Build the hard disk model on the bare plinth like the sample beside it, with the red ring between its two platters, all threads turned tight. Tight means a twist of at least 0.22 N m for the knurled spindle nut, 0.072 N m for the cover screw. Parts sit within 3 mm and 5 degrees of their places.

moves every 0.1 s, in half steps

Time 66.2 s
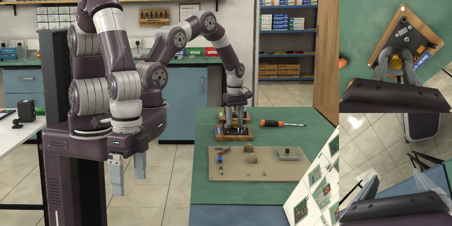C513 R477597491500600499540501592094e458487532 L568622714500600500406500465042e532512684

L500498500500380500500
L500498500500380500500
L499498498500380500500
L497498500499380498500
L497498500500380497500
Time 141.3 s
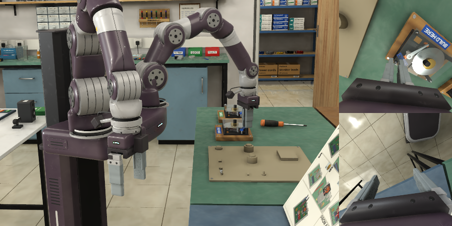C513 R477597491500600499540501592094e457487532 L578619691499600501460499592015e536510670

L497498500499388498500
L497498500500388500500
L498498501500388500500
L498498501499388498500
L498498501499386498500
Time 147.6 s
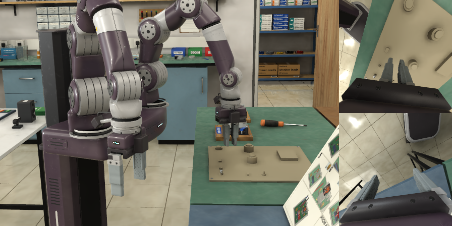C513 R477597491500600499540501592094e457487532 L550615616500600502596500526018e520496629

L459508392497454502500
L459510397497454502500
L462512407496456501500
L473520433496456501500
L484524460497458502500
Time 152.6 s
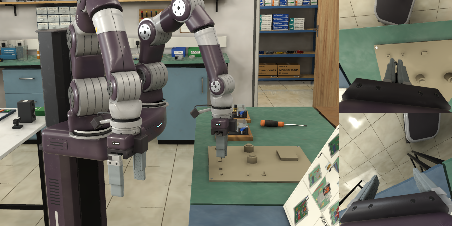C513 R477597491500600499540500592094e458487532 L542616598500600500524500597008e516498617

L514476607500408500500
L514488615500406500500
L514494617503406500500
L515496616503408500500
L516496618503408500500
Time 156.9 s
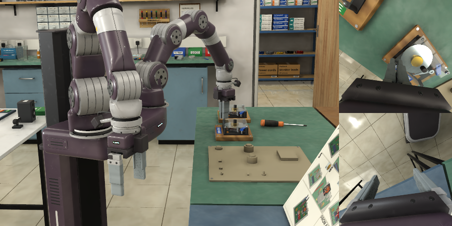C513 R477597491500600499540501592094e457487532 L558618726500600500552500415008e525511689

hold
hold
L500498500
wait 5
L500502500
L500506500
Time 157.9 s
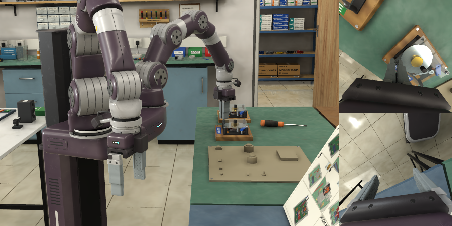C513 R477597491500600499540501592094e457487532 L558618726499600500552500415008e525512689

hold
L500502500
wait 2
L500502500500548500500
L500502500500598500500
L499502498500620500500
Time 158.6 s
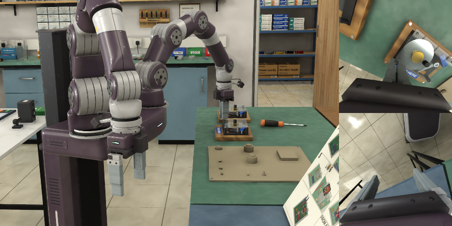C513 R477597491500600499540501592094e457487532 L558618726499600500521500402008e525512689

L499502498500622500500
L499502498500620500500
L499502498500622500500
L499502498500622500500
L499502498500620500500
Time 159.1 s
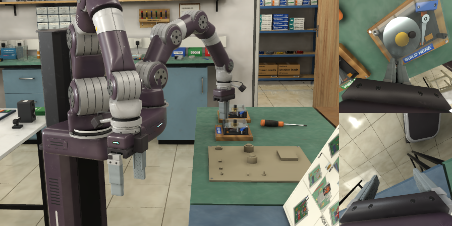C513 R477597491500600499540501592094e457487532 L558619726500600500422500438008e525512689

L499502498500622500500
L499500498500620500500
L499500498501620502500
L499500498501620502500
L499500498500620500500
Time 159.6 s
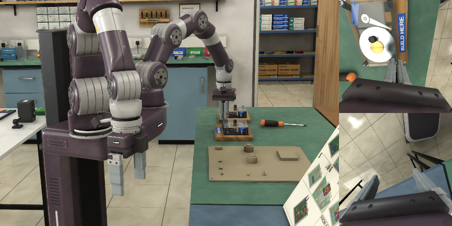C513 R477597491500600499540501592094e457487532 L558619726500600500410500543008e525512689

L499500498500620500500
L499500498501620502500
L499500498501620502500
L499500498500620500500
L500500500500618500500
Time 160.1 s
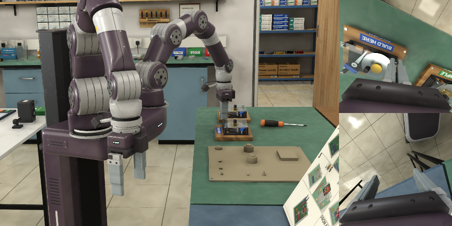C513 R477597491500600499540501592094e457487532 L558619726500600500488500599008e525512689

L500500500501620502500
L500500500501620502500
L500500500501620502500
L500500500500620500500
L500500500500618500500
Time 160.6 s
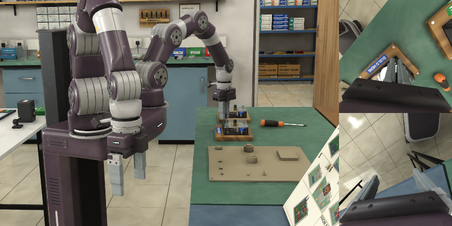C513 R477597491500600499540501592094e457487532 L558619726499600500589501546008e525512690

L500500500500620500500
L500498500502620499500
L500498500502612499500
L500498500500572500500
hold
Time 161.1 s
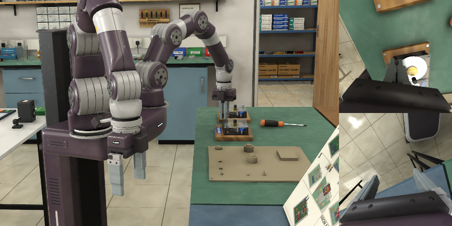C513 R477597491500600499540501592094e457487532 L558619726499600500588500453008e525512689

hold
hold
L500498500502500499507
hold
L499498498500500500500
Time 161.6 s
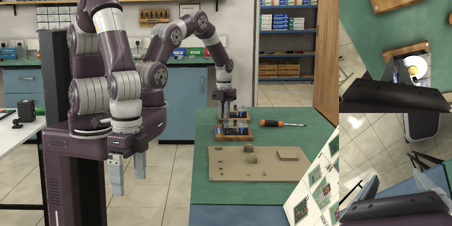C513 R477597491500600499540501592094e457487532 L558619726500600500588500452015e525512689

hold
L497498500500474500500
L497498500500426500500
L499498498500392500500
L499498498500382500500
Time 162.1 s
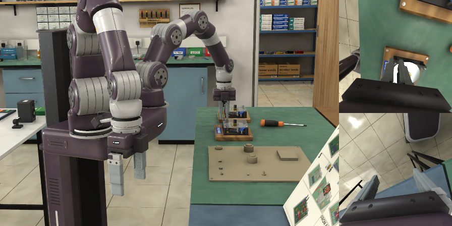C513 R477597491500600499540501592094e457487532 L558619726499600500600501507015e525512689

L499498498500380500500
L497498500500380500500
L500498500502380499500
L500498500502382499500
L499500498499380498500
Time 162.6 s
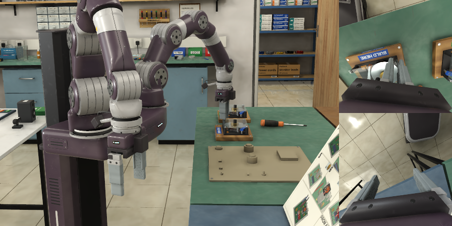C513 R477597491500600499540501592094e457487532 L558619726500600500537500593015e525512689

L497500500499380498500
L497498500500380500500
L499498498500380500500
L499498498499380498500
L499498498499380498500
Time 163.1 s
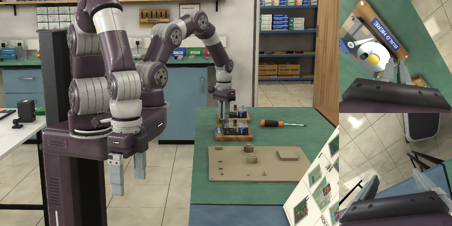C513 R477597491500600499540501592094e457487532 L558619726500600500433500575015e525512689

L499498498500380500500
L499498498500378500500
L500498500499378498500
L498498501499380498500
L497498500500380500500
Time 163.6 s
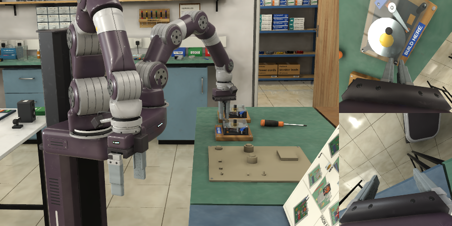C513 R477597491500600499540501592094e457487532 L558619726500600500401500484015e525512689

L499498498500378500500
L499498498502378499500
L499498498502382499500
L499498498500380500500
L499498498499378498500
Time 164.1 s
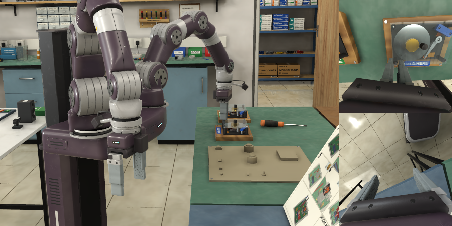C513 R477597491500600499540501592094e457487532 L558619726499600500482500402015e525512689

L500500500499378498500
L498498501500380500500
L497498500500408500485
L499498498502452499500
hold
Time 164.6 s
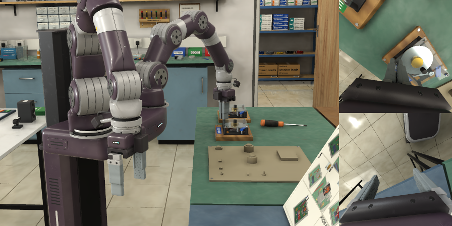C513 R477597491500600499540501592094e457487532 L558619726500600500556500417008e525512689

hold
hold
hold
L499498498500550500500
L499498498501600502500
L499498498501618502500
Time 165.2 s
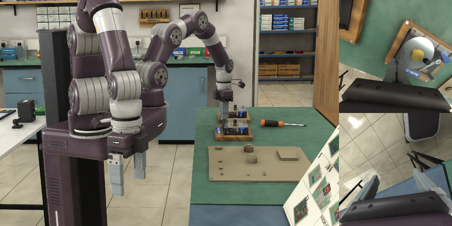C513 R477597491500600499540501592094e457487532 L558619726500600500511500401008e525512689

L499498498500618500500
L497498500500620500500
L497498500500622500500
L497498500500620503500
L500498500501620502500
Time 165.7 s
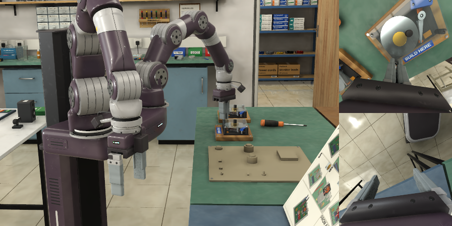C513 R477597491500600499540501592094e457487532 L558619726499600500416500446008e525512689

L500498500500620500500
L500498500500620500500
L500498500500620500500
L500498500501620502500
L500498500501620502500
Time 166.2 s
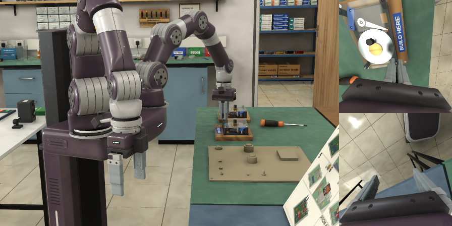C513 R477597491500600499540501592094e457487532 L558619726499600500414500552008e525512689

L500498500500620500500
L500498500500620500500
L500498500500620500500
L500498500502620499500
L500498500502622499500
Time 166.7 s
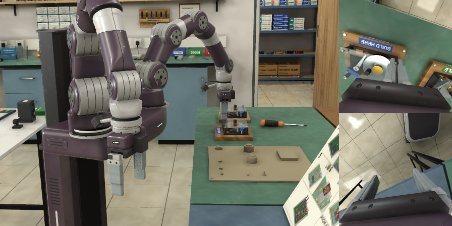C513 R477597491500600499540501592094e457487532 L558619726500600500509500600008e525512689

L500498500500620500500
L500498500501618502500
L500498500502622499500
L499498498502620499500
L499498498500618500500
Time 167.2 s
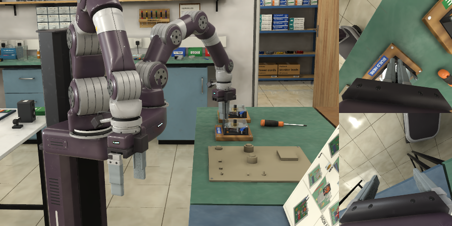C513 R477597491500600499540501592094e457487532 L558619726500600500593500536008e525512689

L499498498501620502500
L499498498500620500500
L499498498500614500500
L499498498500570500500
L499498498500526500500
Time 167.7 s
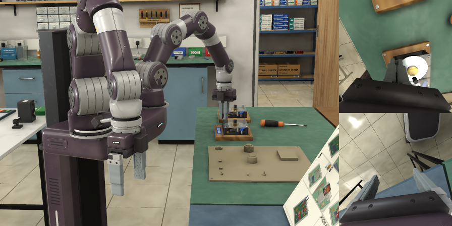C513 R477597491500600499540501592094e457487532 L558619726499600500588501453008e525512689

hold
hold
L499498498500500500510
L499498498500500500507
L499498498500492500500
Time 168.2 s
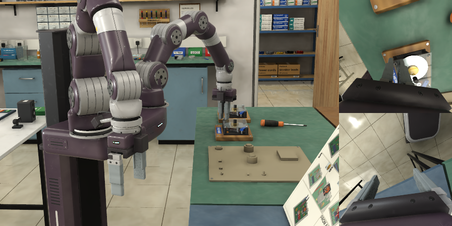C513 R477597491500600499540501592094e457487532 L558619726499600500587501451015e525512689

L500498500500450500500
L498498501500406497500
L497498500500384497500
L499498498500378500500
L499498498500380500500
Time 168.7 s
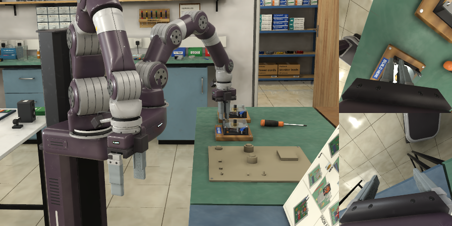C513 R477597491500600499540501592094e457487532 L558619726500600500592500539015e525512689

L499498498500378500500
L499498498500378500500
L499498498500382500500
L498498501499382498500
L498498501499380498500
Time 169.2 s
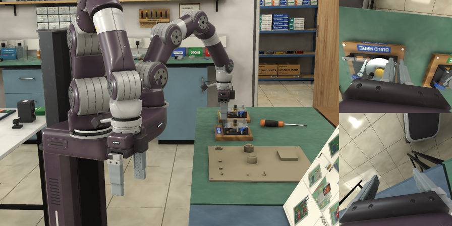C513 R477597491500600499540501592094e457487532 L558619726500600500517500599015e525512689

L499498498500378500500
L499498498500380500500
L499498498499378498500
L497498500499380498500
L497498500500382500500
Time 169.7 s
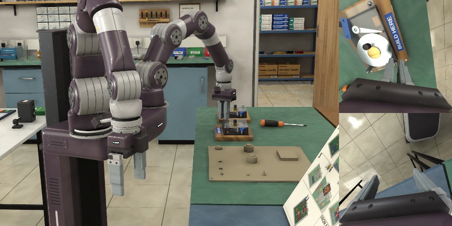C513 R477597491500600499540501592094e457487532 L558619726500600500412500548015e525512689

L499498498500380500500
L500500500500380500500
L500498500499380498500
L499498498500378497500
L499498498502380499500
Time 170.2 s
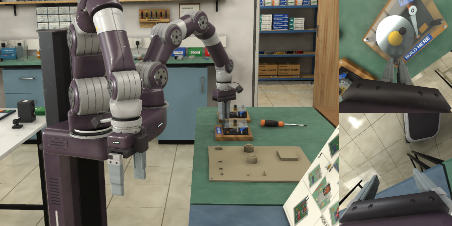C513 R477597491500600499540501592094e457487532 L558619726500600500413500452015e525512689

L499498498500382500500
L499498498500382500500
L497498500500380500500
L497498500499378498500
L500498500500378497500
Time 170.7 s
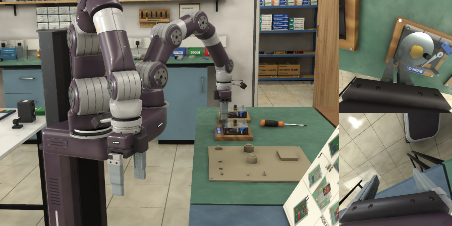C513 R477597491500600499540501592094e457487532 L558619726500600499516500401015e525512689

L500498500502388499485
L499498498500430500500
L499498498500474500500
hold
hold
hold
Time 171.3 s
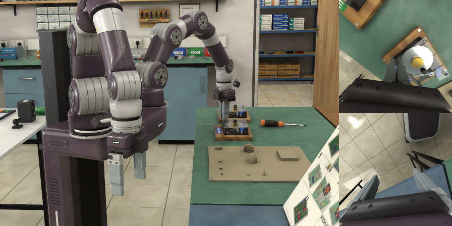C513 R477597491500600499540501592094e457487532 L558619726500600500556500417008e525512689

L499498498500550500500
L499498498500600500500
L499498498500620500500
L499498498500620500500
L497498500501620502500
